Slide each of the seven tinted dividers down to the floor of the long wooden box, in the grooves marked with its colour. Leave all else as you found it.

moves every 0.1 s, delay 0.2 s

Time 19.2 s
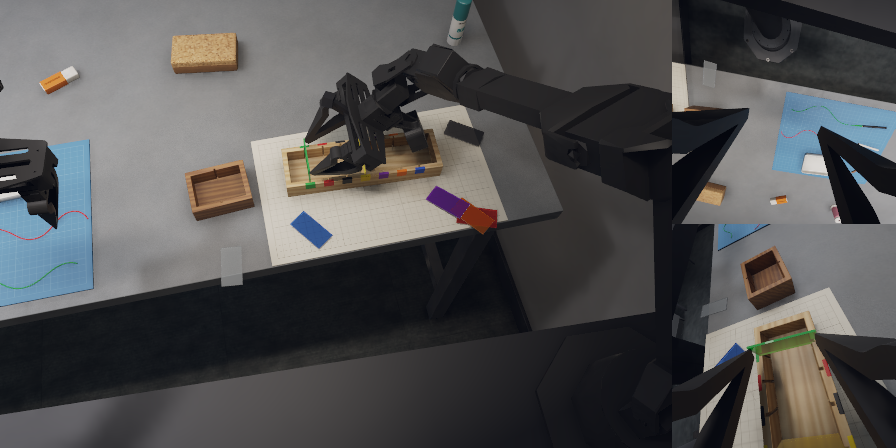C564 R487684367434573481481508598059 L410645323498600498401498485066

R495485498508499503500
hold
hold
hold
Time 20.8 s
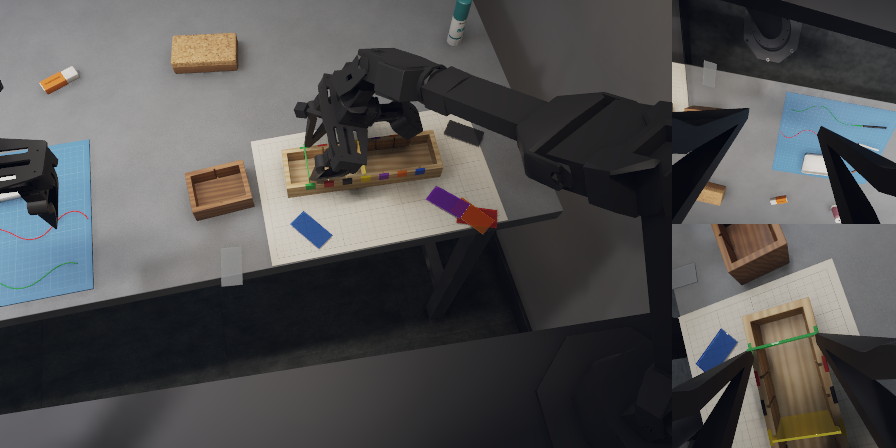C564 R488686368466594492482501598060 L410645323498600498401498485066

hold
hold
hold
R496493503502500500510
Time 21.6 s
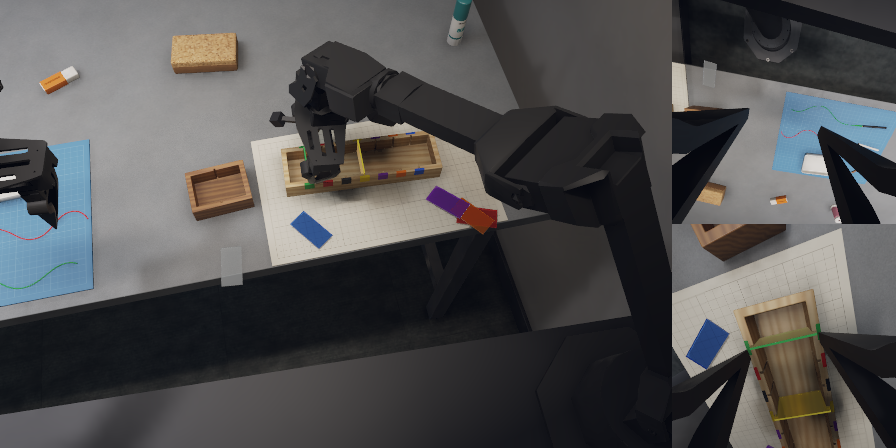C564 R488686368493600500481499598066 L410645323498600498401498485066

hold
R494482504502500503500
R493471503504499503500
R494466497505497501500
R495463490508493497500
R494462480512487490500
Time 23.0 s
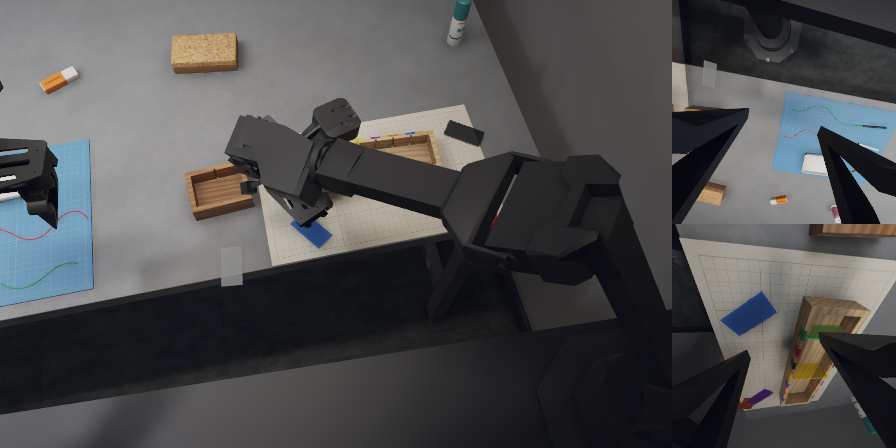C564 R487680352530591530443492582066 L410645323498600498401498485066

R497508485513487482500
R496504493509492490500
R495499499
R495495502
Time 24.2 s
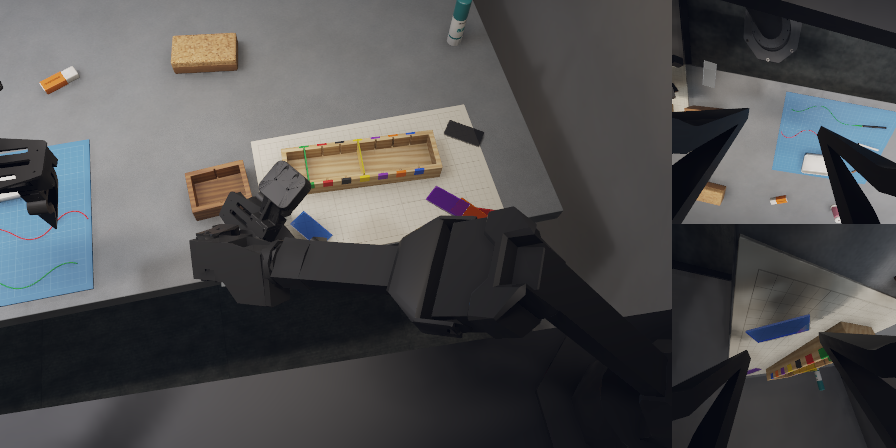C564 R486687344547568556424499565066 L410645323498600498401498485066

R497503502
hold
hold
R497497502501500502485
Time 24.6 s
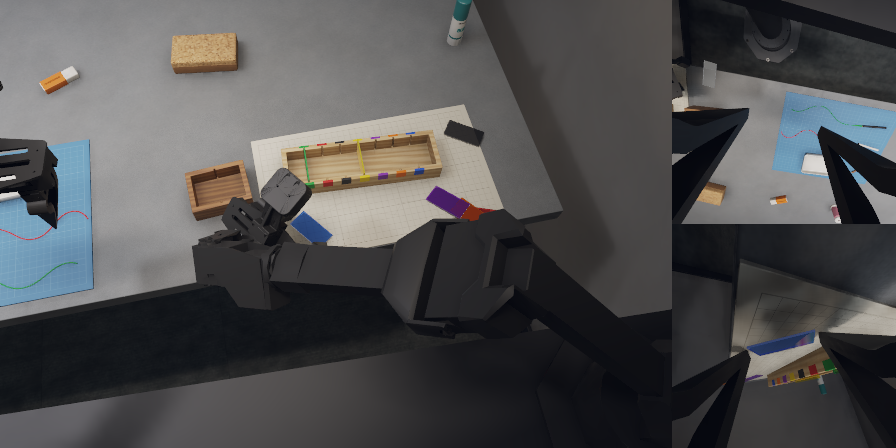C564 R486691344547568556425499566066 L410645323498600498401498485066

hold
hold
R497497502501500502500
hold
R497497502501500502490
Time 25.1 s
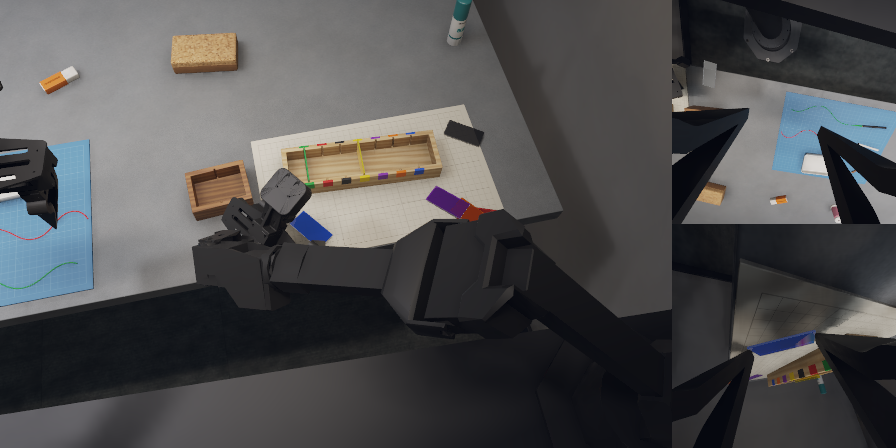C564 R486691344547568556424499565059 L410645323498600498401498485066

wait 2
R496487502501500503500
R495476503
R500467505499501505500
R506458508496503508500
R516455514488507513500
R527458520479511517500
R533464524472513521500
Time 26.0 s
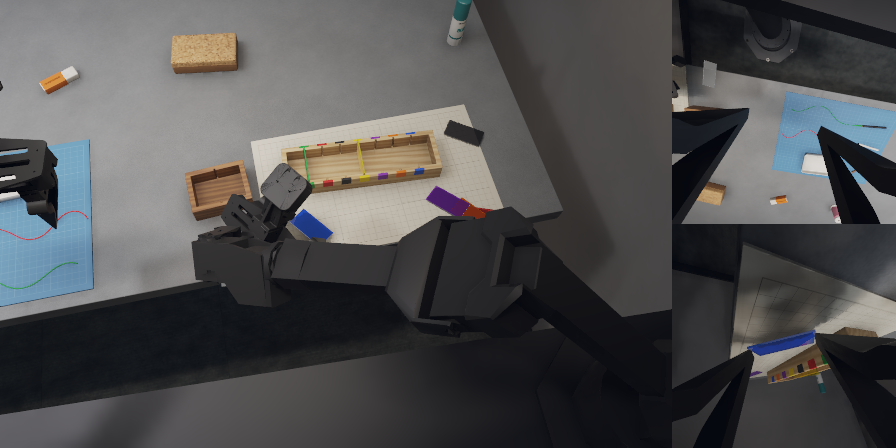C564 R487687344547570554425499566059 L410645323498600498401498485066

R535469526470515524500
R533475525470515527500
R531478524472514529500
R530480523474515531500
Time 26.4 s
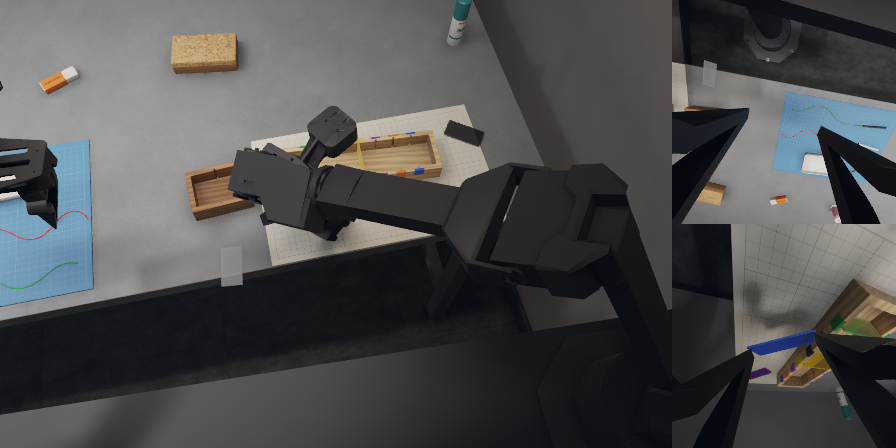C564 R497680350539588527432507573059 L410645323498600498401498485066

R530481524477516533500
R530482524480517534500
R530482525483519536500
R529483525486521536500
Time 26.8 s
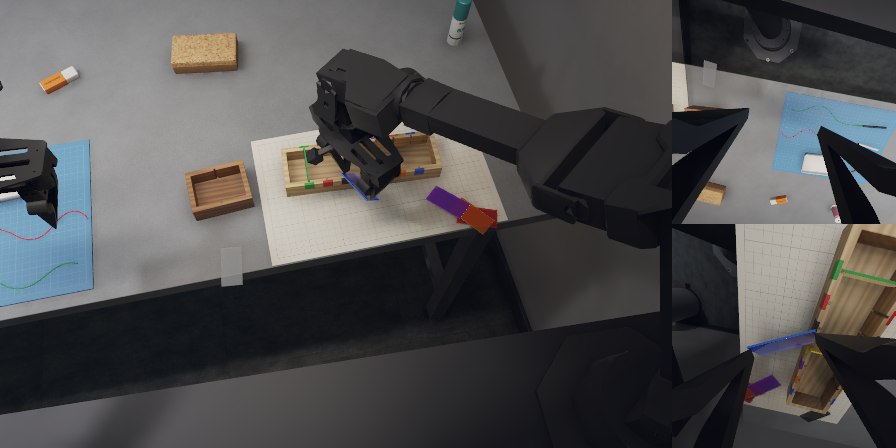C564 R508678356512599492442514580059 L410645323498600498401498485066

R529486526489523536500
R530492527491525535500
R530499527493526532500
R527502525495524526500
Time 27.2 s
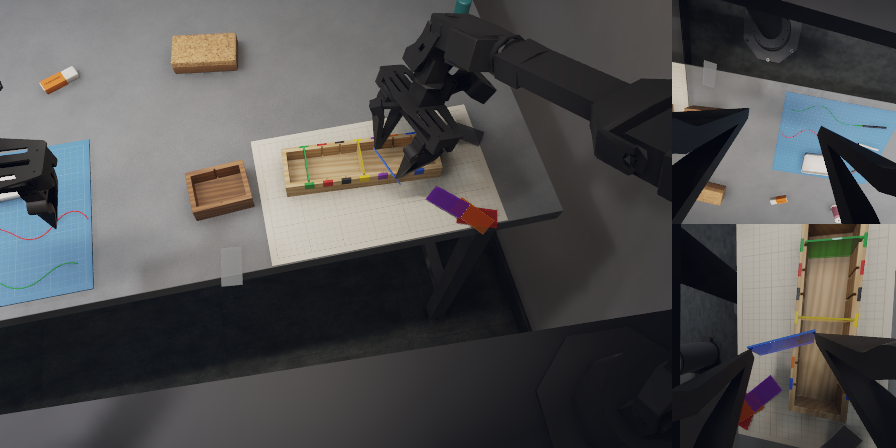C564 R518677364472592474455512588059 L410645323498600498401498485066

R521504521497520520500
R511504515498514513500
R503500511
R499497508
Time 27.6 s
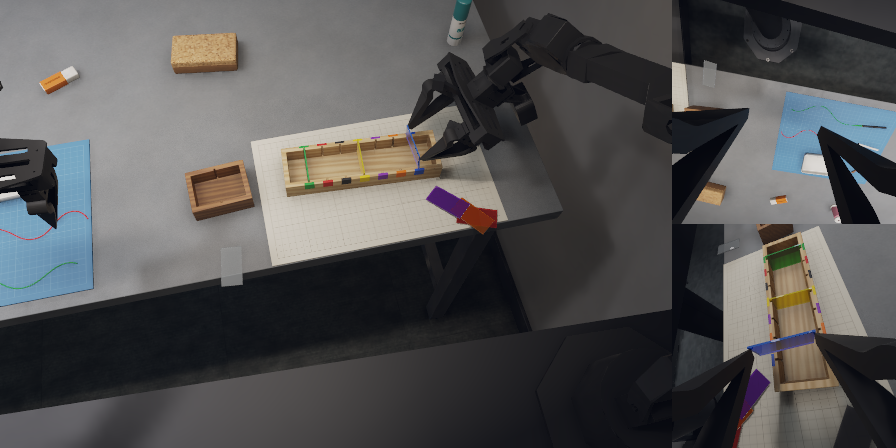C564 R529679372438576480478508597059 L410645323498600498401498485066

hold
hold
hold
R499495505
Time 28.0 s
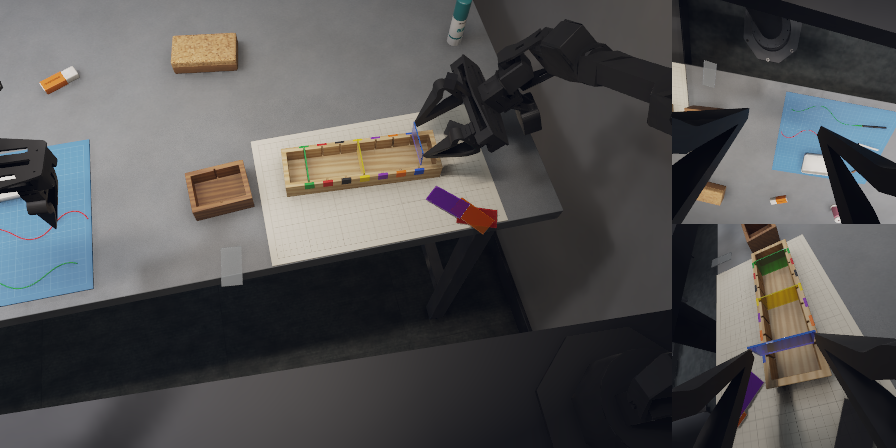C564 R529680373435574481482509598059 L410645323498600498401498485066

R498497504
R498499504
R498499504
R498499503
hold
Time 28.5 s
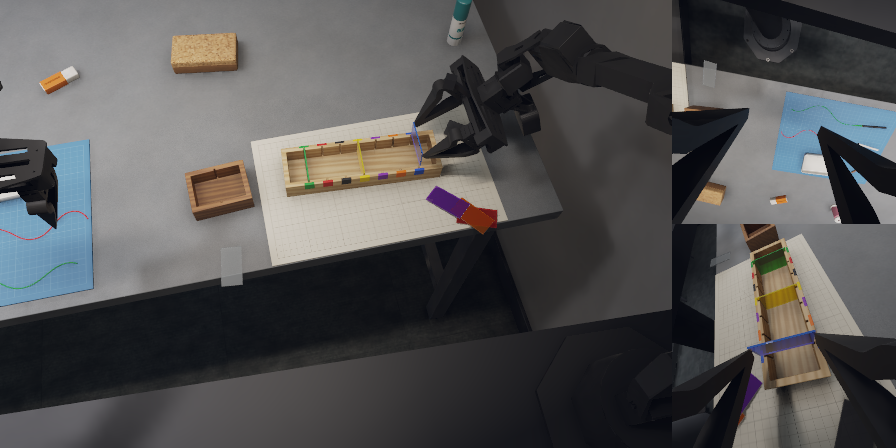C564 R529681373435574482482508598059 L410645323498600498401498485066

R498497503
R498497502
R498497502501500502500
hold
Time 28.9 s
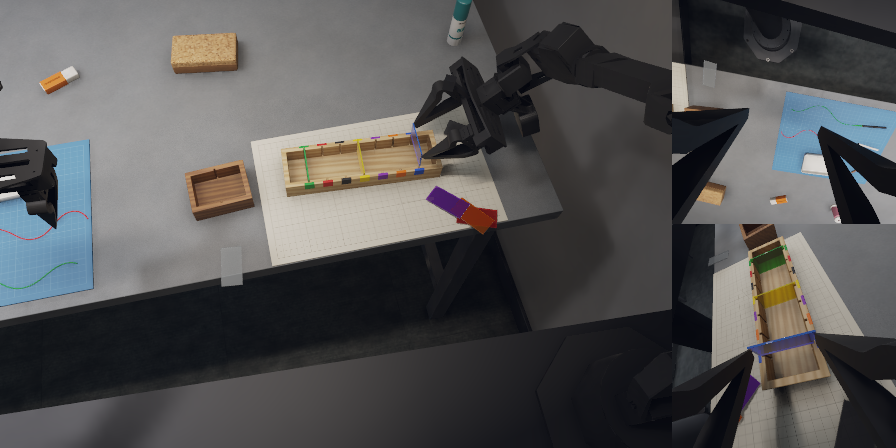C564 R529682373435574482482508598059 L410645323498600498401498485066

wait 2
R499495503502500500500
R500496504
R499497504
R498498504503500501500
R498495502505500502500
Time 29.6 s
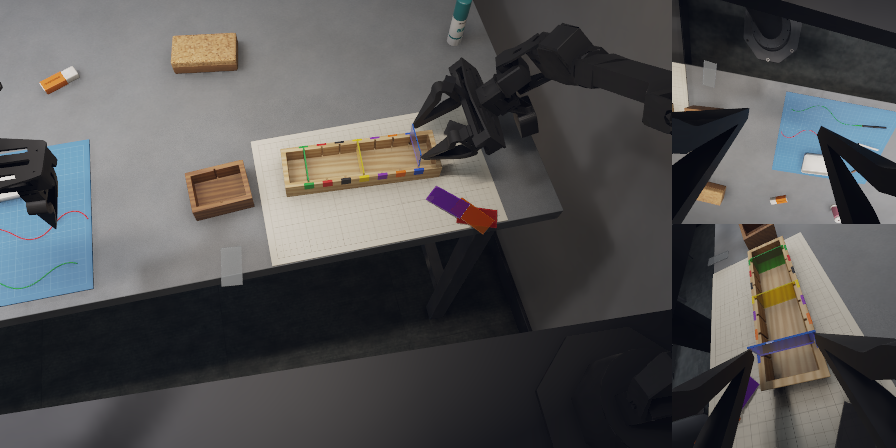C564 R529682373434573482482508598059 L410645323498600498401498485066

R497492500508500502500
R497491499509500502500
R497488501509500502500
hold
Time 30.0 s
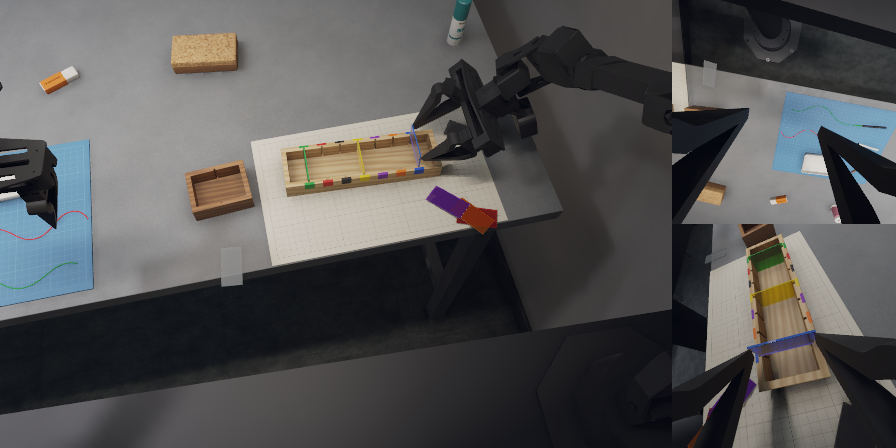C564 R529684373434573484482506598059 L410645323498600498401498485066

hold
hold
R498493502503500502508
R500498502502500502500
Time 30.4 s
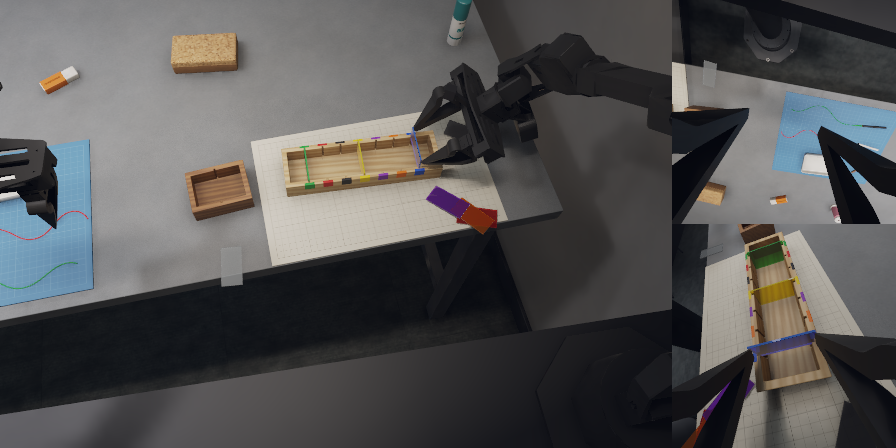C564 R529684373434574487482501598059 L410645323498600498401498485066

R499495505504500499500
R498491508506501494508
R498490509507501487500
R497488509509500480500
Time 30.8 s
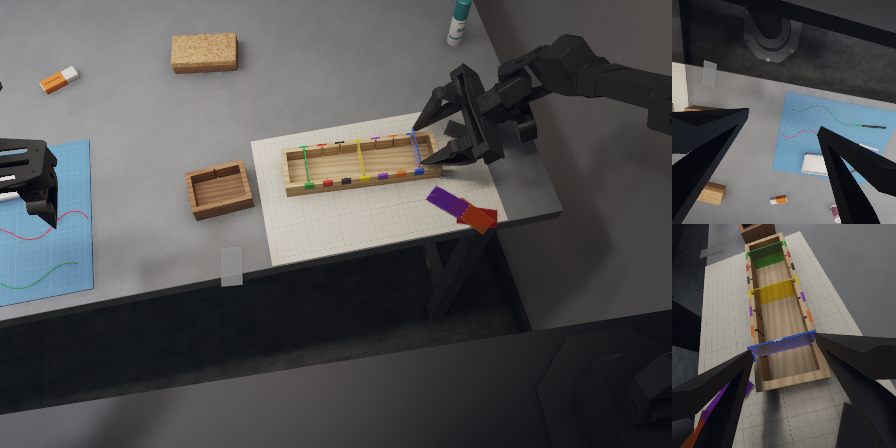C564 R529685373434574488482500598060 L410645323498600498401498485066

R496484511511499475500
R497484512512499471500
R497489510511499470508
R497493509510499470500
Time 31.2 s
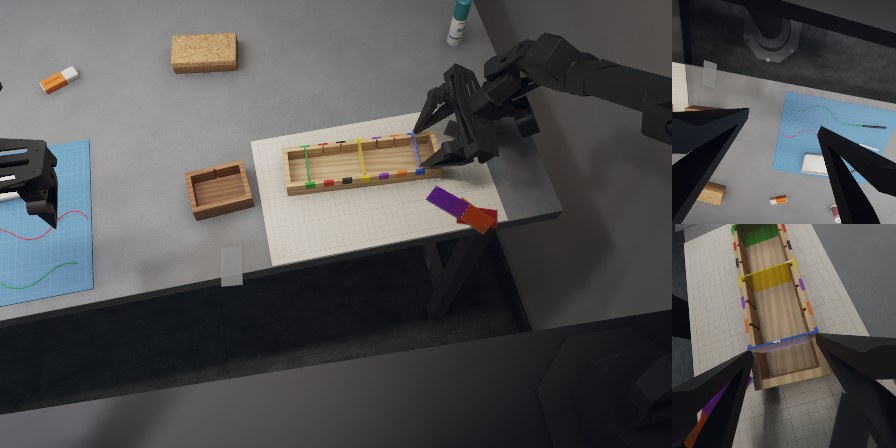C564 R529686373449586491483501599060 L410645323498600498401498485066

R497494508509498475500
R497495507507498480500
R498496506505498487500
hold
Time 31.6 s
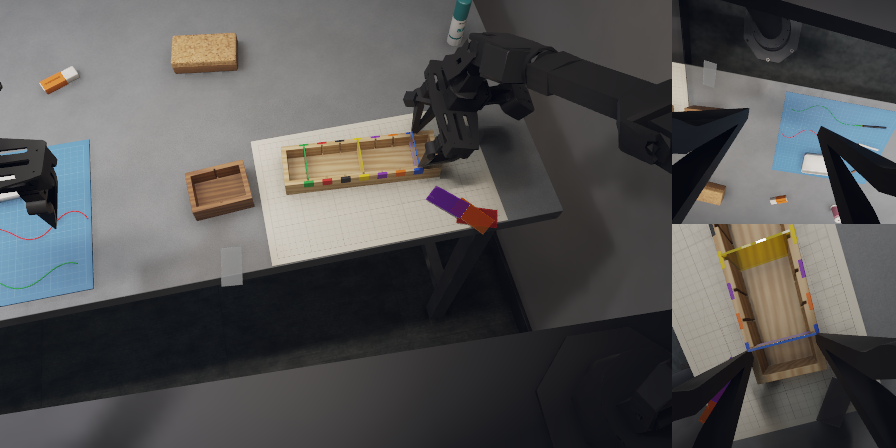C564 R529686374480598497484500599060 L410645323498600499401498485066

hold
R497496505502499500510
hold
hold
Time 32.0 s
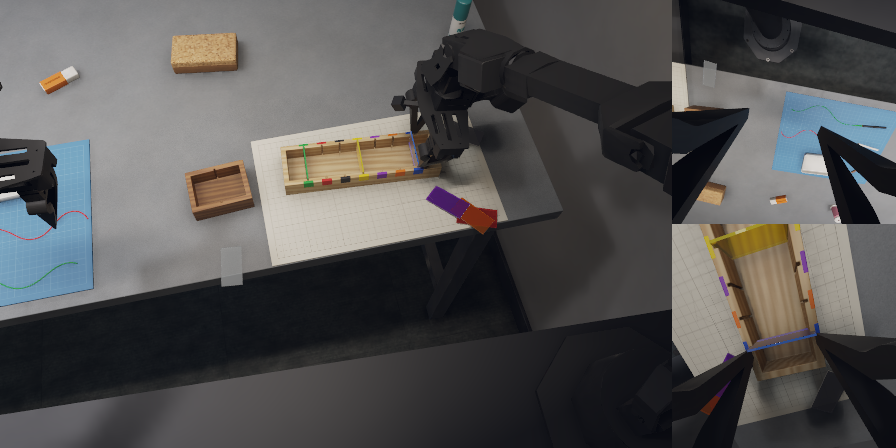C564 R530686375492600500483499598060 L410645323498600499401498485066

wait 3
R496485505503500501500
R496476505505499501500
R498470500507497499500
R500465493509494495500
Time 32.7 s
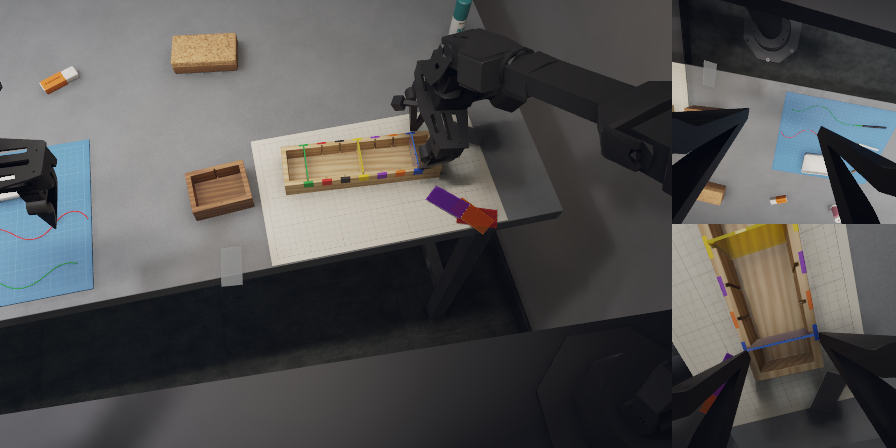C564 R530686375492600500482499598066 L410645323498600499401498485066

R503468484512488487500
R506475477515481478500
R507482476517476473500
R508486476519473470500
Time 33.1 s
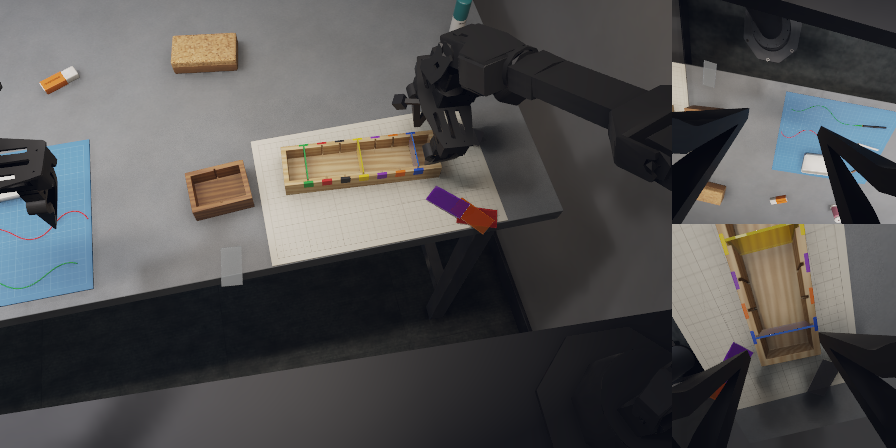C564 R531681373499600505477495597066 L410645323498600499401498485066

R509490478519472470500
R510493480519471470500
R510499481517469470500
R509505481515468471500
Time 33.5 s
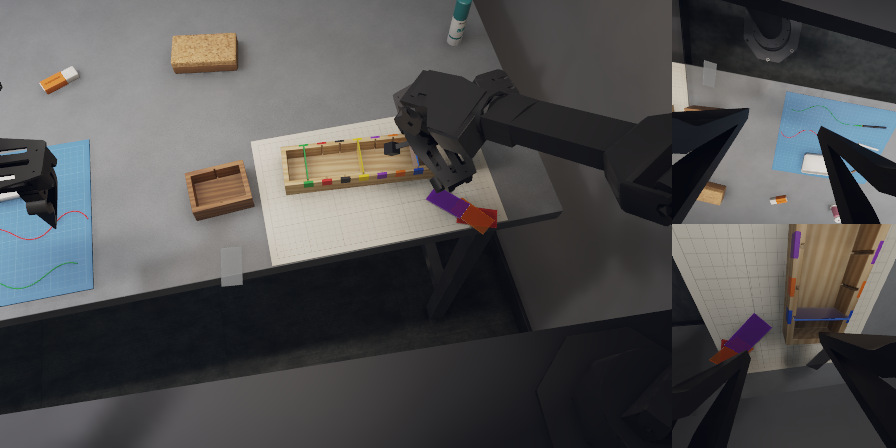C564 R534680363530591527446493584066 L410645323498600499401498485066

R507509484511472474500
R504511487508477479500
R501509494505485487500
R497503501
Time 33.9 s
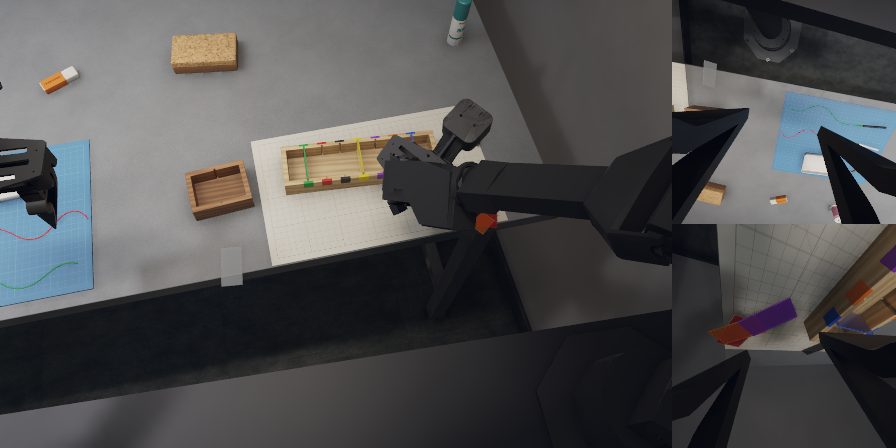C564 R537683357543574551421503562066 L410645323498600499401498485066

hold
R497498503502499500500
hold
hold
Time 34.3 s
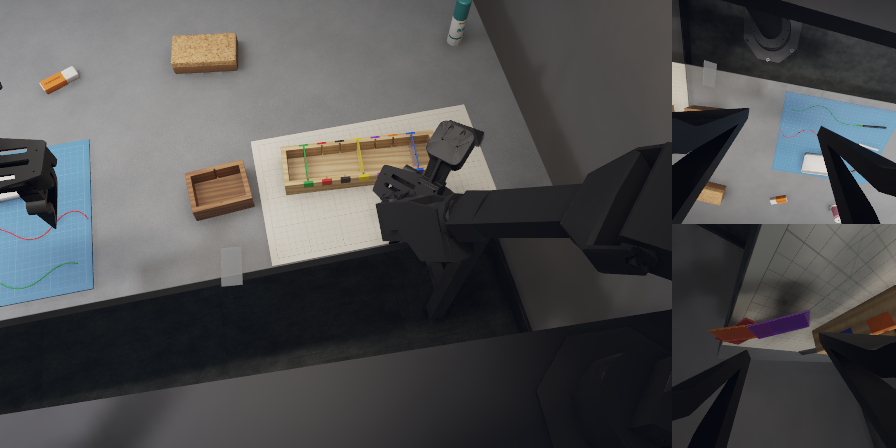C564 R537685356544569557416509554066 L410645323498600499401498485066

R498502501501500500500
R499507501501501500500
R499511501
R498511501
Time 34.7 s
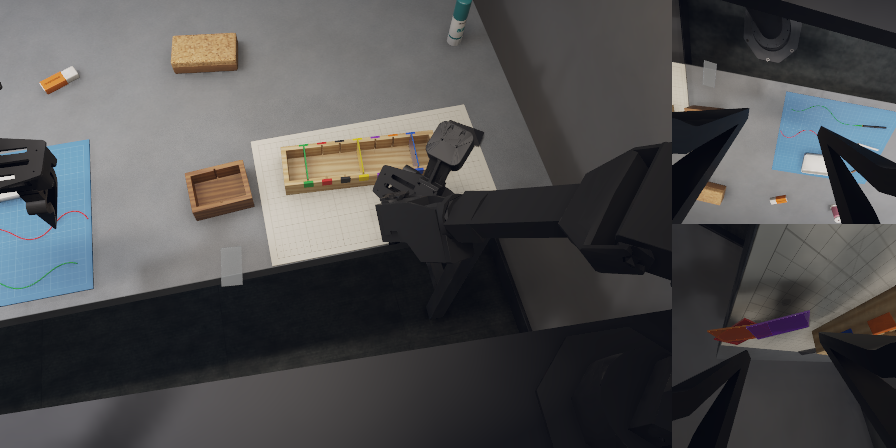C564 R538685356545569557417509554066 L410645323498600499401498485066

R497509501
R497506501
R497503501
R497501501500499501485
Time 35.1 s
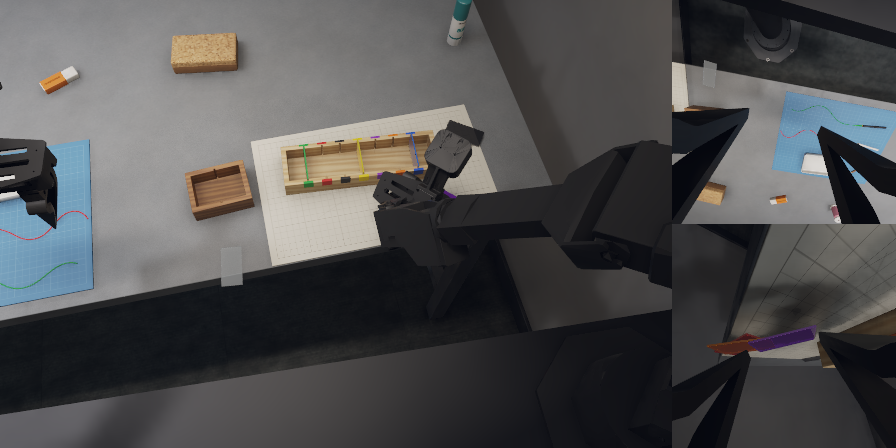C564 R538690356546569557417509556066 L410645323498600499401498485066

hold
hold
hold
hold
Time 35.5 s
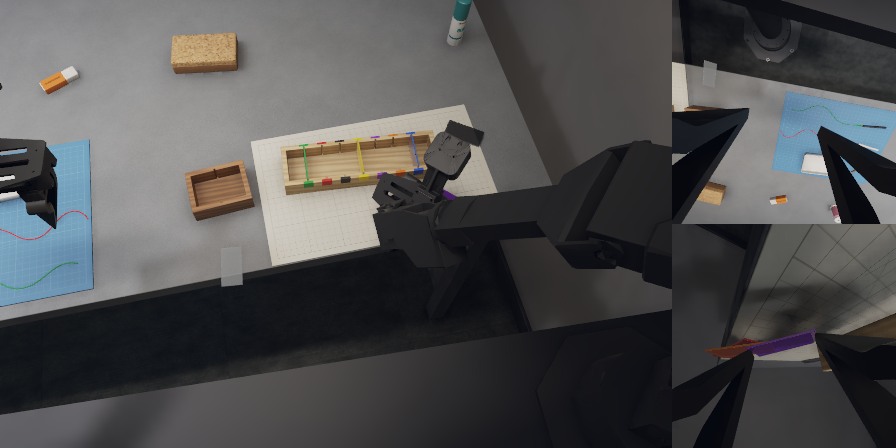C564 R538690356545568557417509556059 L410645323498600499401498485066

hold
R498492502501500502500
R497482503502500503500
R495470505503502506500
R493459508503505511500
R490455512499512519500
R485454516494519527500
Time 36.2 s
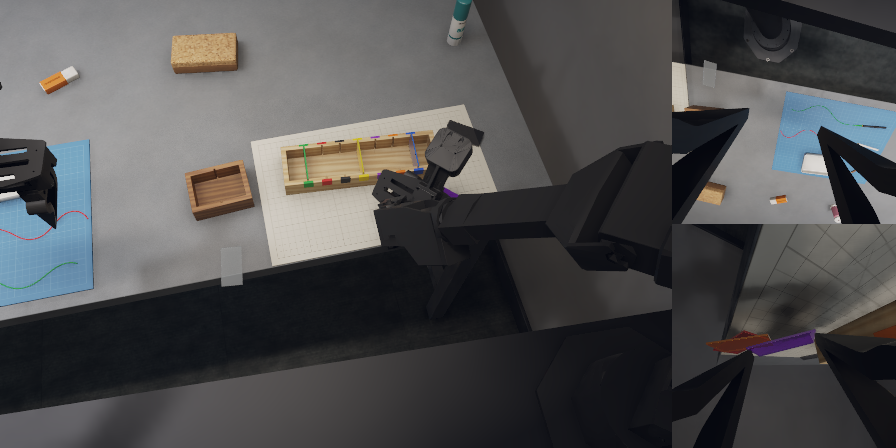C564 R537687356544569557417507556059 L410645323498600499401498485066

R482459518488523531500
R480467517484524533500
R479478516481522533500
R479486515479521533500
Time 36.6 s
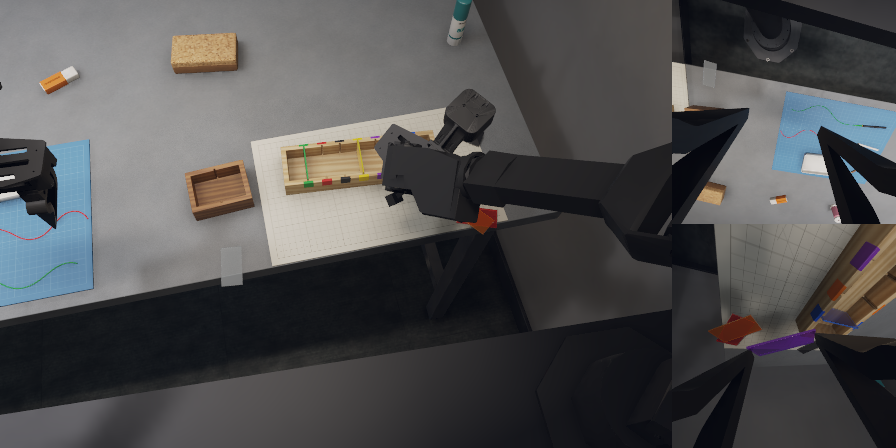C564 R534677359536584542429495571059 L410645323498600499401498485066

R478488516479519534500
R477490517480517534500
R477491517481516535500
R477491517482515535500
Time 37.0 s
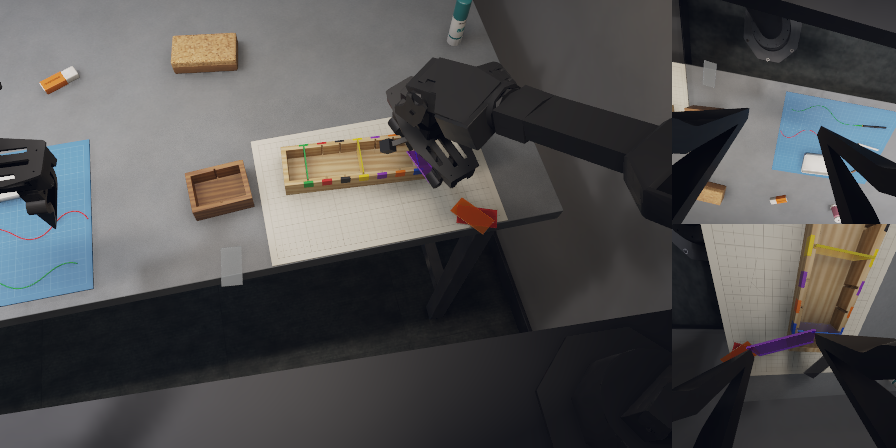C564 R528675363506599510451494587059 L410645323498600499401498485066

R477492517483515536500
R477494518483515536500
R478499516484515535500
R480503515485515534500
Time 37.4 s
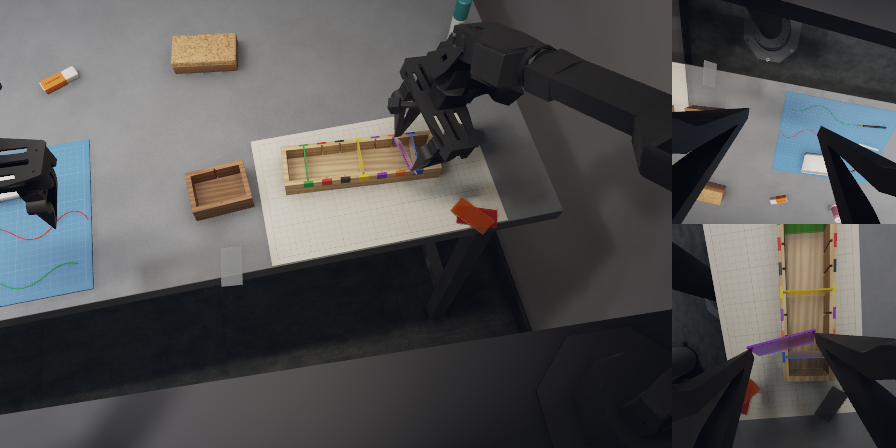C564 R522675366474596493465497594059 L410645323498600499401498485066

R483506513487514528500
R486508511489512522500
R489505509493507514500
R491500508498504508500
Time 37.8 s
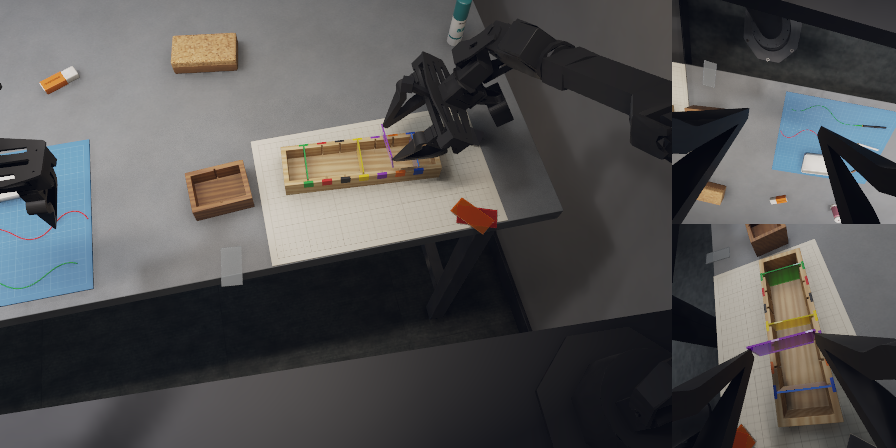C564 R517678370442580484479504598059 L410645323498600499401498485066

hold
R496493507
hold
R497492506502500502500
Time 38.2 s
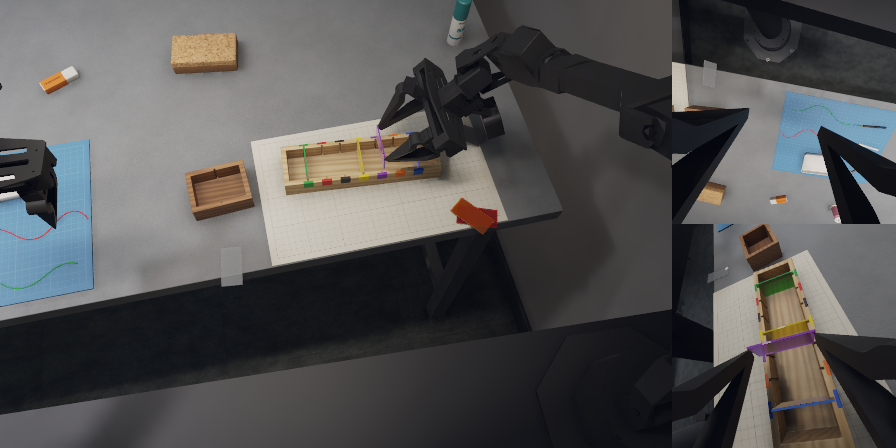C564 R515680371435574483483508598059 L410645323498600499401498485066

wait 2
R497495505501502501500
R497498504499503501500
R497500504
R497500503
R498499504501501501500
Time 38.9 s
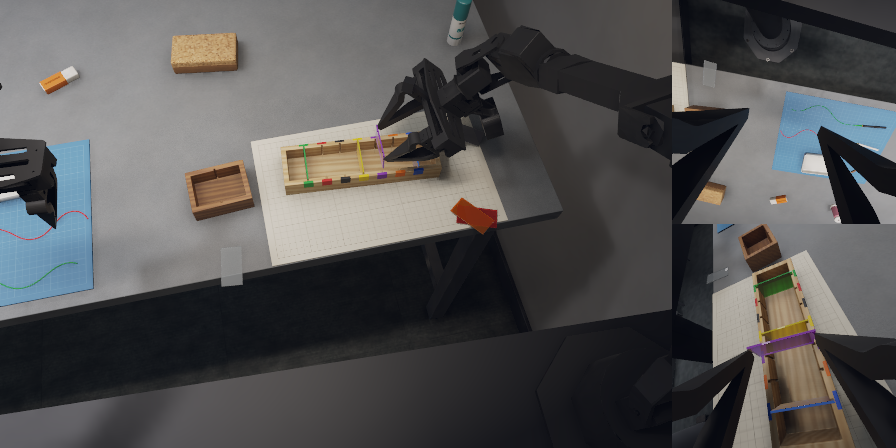C564 R515681371435574483484508598059 L410645323498600499401498485066

hold
R498497503
R497496503502500502500
hold
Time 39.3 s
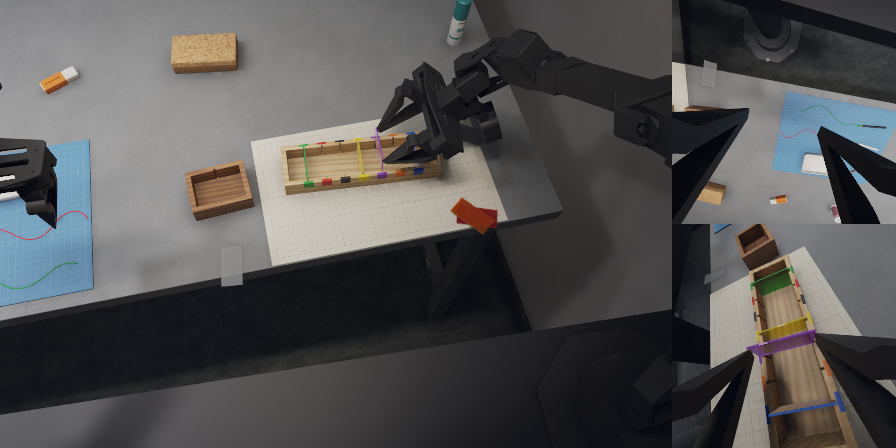C564 R515682371435574483486510598059 L410645323498600499401498485066

hold
hold
R499496503
R499497503502499501500
R499499504
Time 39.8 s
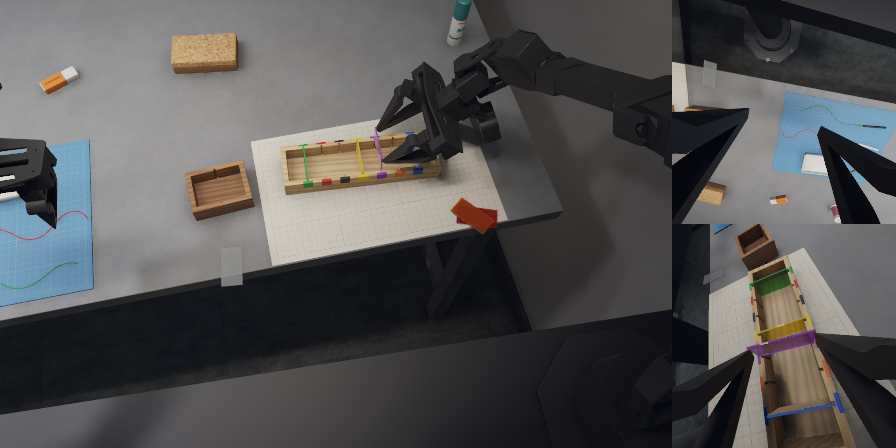C564 R514682372434574483485509598059 L410645323498600499401498485066

R498499505503500501500
R499495504506501503500
R499491503509501505500
R498490500510500505500
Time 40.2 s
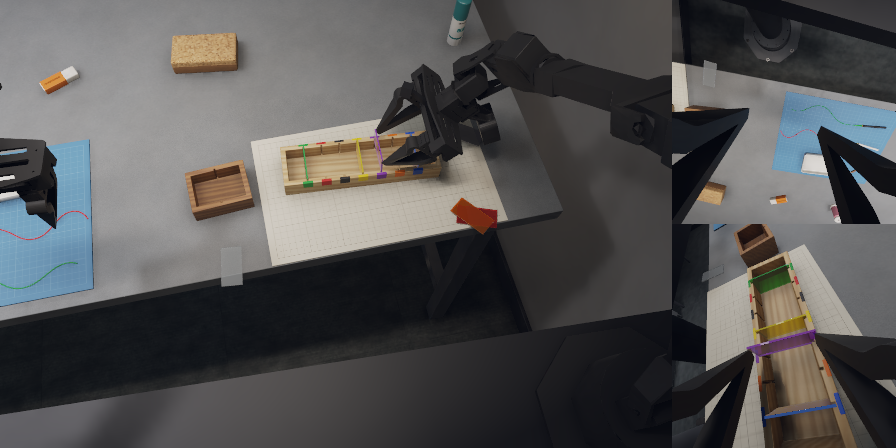C564 R514684372434574484485508598059 L410645323498600499401498485066

R497488499510500504500
R496487501
R496487501506500502500
hold
